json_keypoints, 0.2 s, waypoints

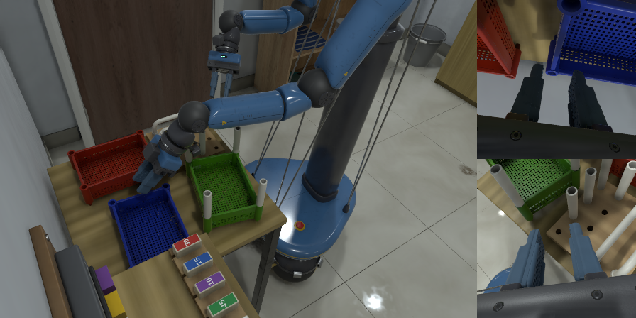R 395 -37 916, 44 63 -64, 82 -57 0, 31. L 696 159 859, 64 -2 -76, 2 100 0, 31. Base. Camera 790 786 1582, -35 -60 -72, -89 45 6
{"right": {"points": [341.9, -111.7, 993.7, 373.8, -22.0, 916.4, 415.3, -51.1, 916.4]}, "left": {"points": [619.2, 161.3, 950.6, 697.0, 184.5, 858.7, 695.9, 133.8, 858.9]}, "base": [0.0, 0.0, 0.000]}

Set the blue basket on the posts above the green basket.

{"right": {"points": [341.9, -111.4, 993.5, 373.8, -21.7, 916.1, 415.3, -50.9, 916.1]}, "left": {"points": [629.4, 159.0, 934.2, 706.6, 183.6, 842.1, 706.0, 132.9, 842.0]}, "base": [-0.1, -0.1, 0.000]}
